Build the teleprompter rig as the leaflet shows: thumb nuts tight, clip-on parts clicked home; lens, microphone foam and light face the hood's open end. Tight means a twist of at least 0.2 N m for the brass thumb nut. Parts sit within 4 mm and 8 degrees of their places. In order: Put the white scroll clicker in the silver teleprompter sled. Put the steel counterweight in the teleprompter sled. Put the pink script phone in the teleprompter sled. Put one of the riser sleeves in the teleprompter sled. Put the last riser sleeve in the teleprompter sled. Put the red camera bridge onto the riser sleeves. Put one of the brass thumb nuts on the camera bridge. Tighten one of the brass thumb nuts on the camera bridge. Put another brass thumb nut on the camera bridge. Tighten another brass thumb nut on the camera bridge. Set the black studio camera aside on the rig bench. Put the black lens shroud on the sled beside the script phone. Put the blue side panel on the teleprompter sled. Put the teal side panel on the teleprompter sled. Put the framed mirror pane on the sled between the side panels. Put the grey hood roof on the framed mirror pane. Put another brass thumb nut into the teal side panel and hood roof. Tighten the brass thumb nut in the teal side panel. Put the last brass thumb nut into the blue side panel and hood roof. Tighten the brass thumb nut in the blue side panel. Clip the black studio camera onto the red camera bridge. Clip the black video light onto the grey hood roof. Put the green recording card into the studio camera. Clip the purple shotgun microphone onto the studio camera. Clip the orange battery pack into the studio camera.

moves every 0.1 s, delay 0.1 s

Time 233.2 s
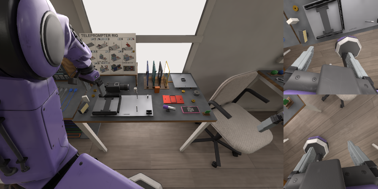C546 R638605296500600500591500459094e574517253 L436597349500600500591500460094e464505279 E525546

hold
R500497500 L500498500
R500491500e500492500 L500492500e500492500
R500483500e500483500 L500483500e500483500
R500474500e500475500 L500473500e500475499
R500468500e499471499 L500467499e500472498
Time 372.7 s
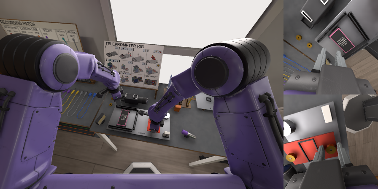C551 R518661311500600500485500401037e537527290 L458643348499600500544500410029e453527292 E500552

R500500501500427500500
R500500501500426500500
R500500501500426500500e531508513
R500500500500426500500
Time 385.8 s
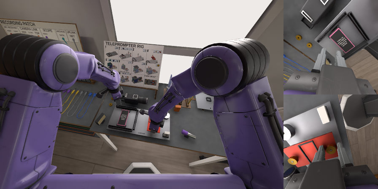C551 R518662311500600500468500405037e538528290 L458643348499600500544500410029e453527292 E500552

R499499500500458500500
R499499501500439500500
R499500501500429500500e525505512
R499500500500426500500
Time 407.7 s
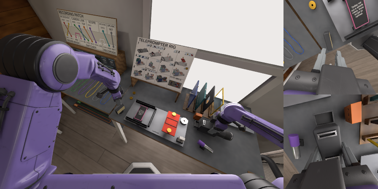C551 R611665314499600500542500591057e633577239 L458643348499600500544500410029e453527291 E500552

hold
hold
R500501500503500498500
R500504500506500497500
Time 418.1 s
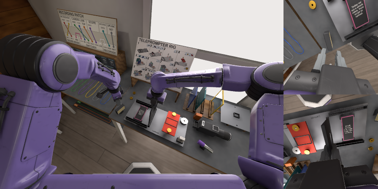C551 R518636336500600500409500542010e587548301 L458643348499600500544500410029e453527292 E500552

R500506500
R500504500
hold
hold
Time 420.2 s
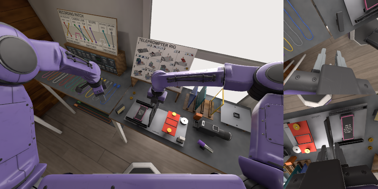C551 R519632337499600500409500541024e588546300 L436632348499600500544500410029e439520287 E500552

R555473527e532499481
R563485531e532507483
R567494532e529510485
R567497532e526512486
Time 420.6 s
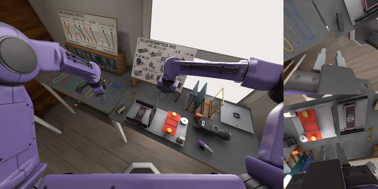C551 R533620344499600500409499541030e598544294 L436632348499600500544500410029e439520287 E500552

R567498532500501499500e522512488
R567498532e518512490
R567498532e514512493
R567498532e511512495
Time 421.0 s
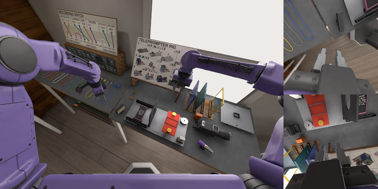C551 R555619355499600500409499542030e606548290 L436632348499600500544500410029e439520287 E500552

R567498532
R567498532
R566502532
R564507531501500499500
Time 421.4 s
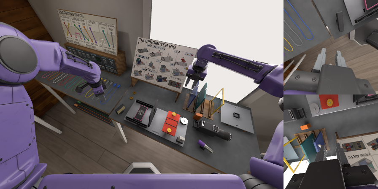C551 R576619365499600499409500542030e608552289 L436632348499600500544500410029e439520287 E500552

R552515525
R537519518
R520516511
hold
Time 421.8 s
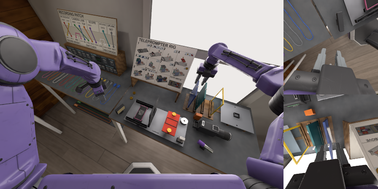C551 R594622374499600499409500542030e606556292 L436632348499600500544500410029e439520287 E500552

R502503502
hold
hold
hold
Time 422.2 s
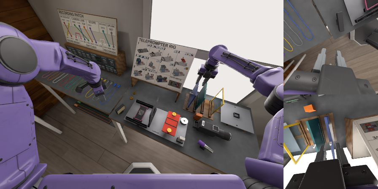C551 R597625375500600500409500542030e606558293 L436632348499600500544500410029e439520287 E500552

R499516500
R499531499e501515503
R499544499
R500546499
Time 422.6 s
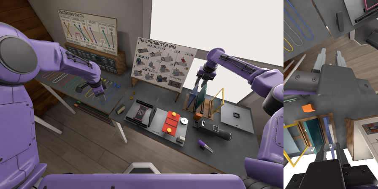C551 R596630375500600500409500542030e606559293 L436632348499600500544500410029e439520287 E500552

R501540499
R500532499
R500520500
R500511500
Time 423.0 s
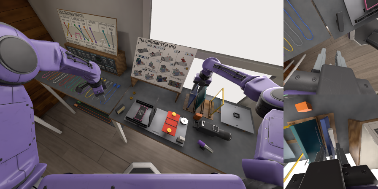C551 R596643375500600500409500542030e605565294 L436632348499600500544500410029e439520287 E500552

hold
hold
hold
R500499500500500500470
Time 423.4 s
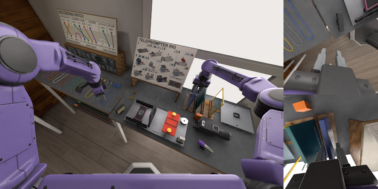C551 R596645375500600500409500542030e605566295 L436632348499600500544500410029e439520287 E500552

hold
hold
hold
R499497500
R499487499
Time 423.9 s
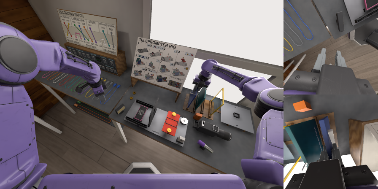C551 R596645375500600500409500542012e605566295 L436632348499600500544500410029e439520287 E500552

R498473499
R492455496500503500500
R482443492500507500500e507474490
R469439487500512500500
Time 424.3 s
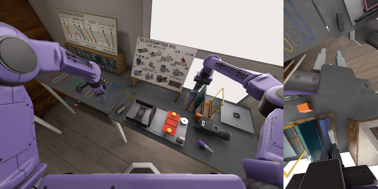C551 R595636375500600500410500543012e605563294 L436632348499600499544500410029e439520287 E500552

R460441482500516500500
R453445479500519500500
R449448477500521500500
R447451476499522500500
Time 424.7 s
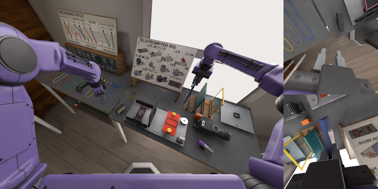C551 R583617369500600501419500558012e608553290 L436632348499600499544500410029e439520287 E500552

R445453476499523500500e489468494
R443454475499524501500e486469495
R443455475499524500500e483468495
R442456475500524500500
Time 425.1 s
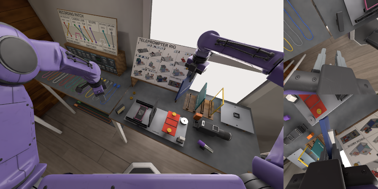C551 R565602362500600501436500577012e605542287 L436632348499600499544500410029e439520287 E500552

R442458475500524500500
R441466474500524500500
R439475473499525501500
R438486473499526500500e469475499
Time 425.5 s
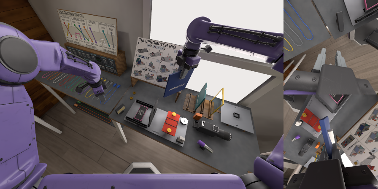C551 R547590353501600501459500591012e598531286 L436632348499600499544500410029e439520287 E500552

R438494473499526500500e467478500
R438498473500526500500
R438499472500525500500
R438499472500526501500
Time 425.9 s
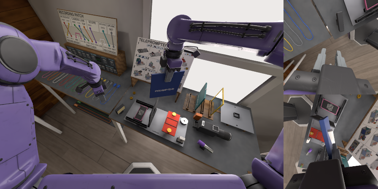C551 R527587345501600500487500599012e587523285 L436632348499600499544500410029e439520287 E500552

R438499472500526501500
R438500473500526500500
R438502473500525500500e452487496
R438508474500525500500e452492496
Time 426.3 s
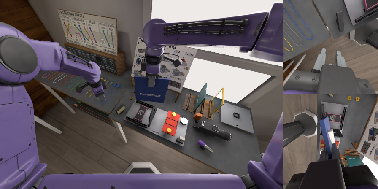C551 R507587336501600500516500599012e573516284 L436632348499600500544500410029e439520287 E500552

R442518475500524501500
R457536481500518501500
R474553488500511501500
R489567495
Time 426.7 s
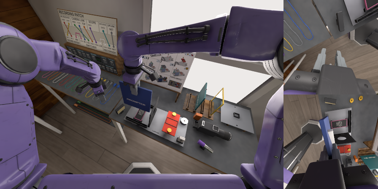C551 R490594328501600500539500592012e558514283 L436632348499600500544500410029e440520287 E500552

R497573499
R500575500500500500500e484525523
R501573500
R501563499
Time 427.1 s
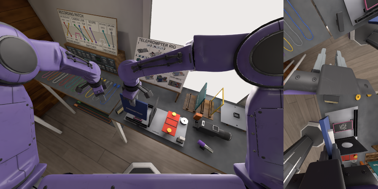C551 R488618327500600500542500591012e551520288 L436632348499600500544500410029e439520287 E500552

R501550499
R501531499
hold
hold
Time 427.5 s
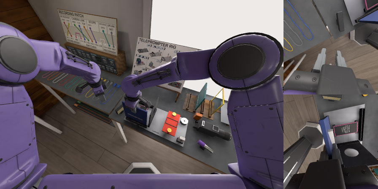C551 R488633327500600500542500591012e546527293 L436632348499600500544500410029e439520287 E500552

hold
hold
R501502499
R502505498
R502507498
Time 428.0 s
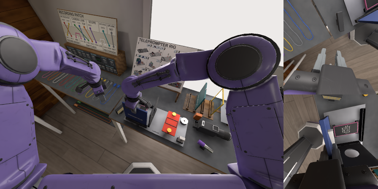C551 R488634327500600500542500591012e546528294 L436632348499600500544500410029e439520287 E500552

R501507499
R500506499
R500505500
hold
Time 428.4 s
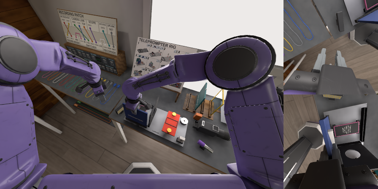C551 R489636327500600500542500591012e545529294 L436632348499600500544500410029e439520287 E500552

R501502500
hold
hold
hold
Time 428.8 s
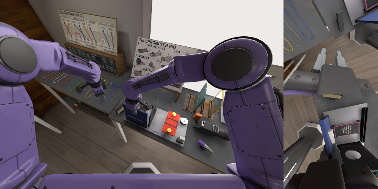C551 R489637327500600500542500591012e545529294 L436632348499600500544500410029e439520287 E500552

R500508499
R500515500
R500517500
R500512500
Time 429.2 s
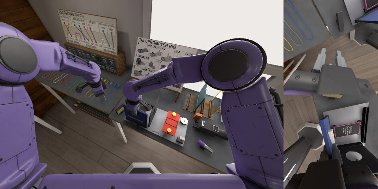C551 R489640327500600500542500591012e544530295 L436632348499600500544500410029e439520287 E500552

hold
R500502499501500500514
hold
hold
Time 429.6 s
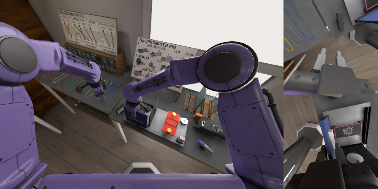C551 R489643327500600500542500591026e543532295 L436632348499600500544500410029e439520287 E500552

hold
R500498500
R500488500
R500473500
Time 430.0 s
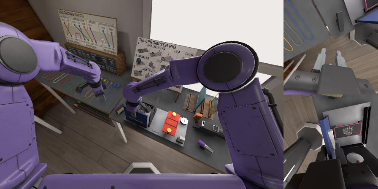C551 R489642326500600501542499591026e543531295 L436632348499600500544500410029e439520287 E500552

R500454500e517480490
R502441501500499500500e523476486
R515440505500494500500e533476487
R530448510499489500504
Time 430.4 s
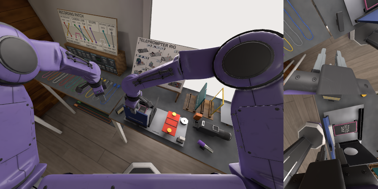C551 R489628327500600501541499591026e547526292 L436632348499600500544500410029e439520287 E500552

R547464516499482500500
R559480521499478500500
R567492523500476500500
R569499523500475500500
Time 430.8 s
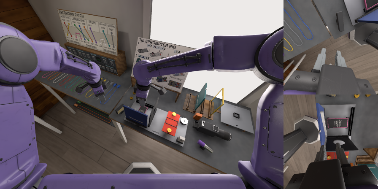C551 R504617332500600500523500597030e562521290 L436632348499600500544500410029e439520287 E500552

R568501523500475499500e557515499
R568502523500475499500
R568502523500475499500
R568502523500475499500
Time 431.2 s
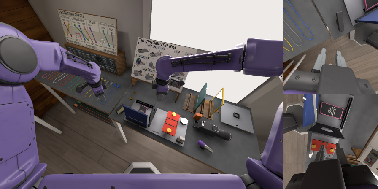C551 R525617340499600500495499600030e581525290 L436632348499600500544500410029e439520287 E500552

R568502523500475499500
R568501523500475499500e542524490
R568501523500475499500
R568501523500475500500
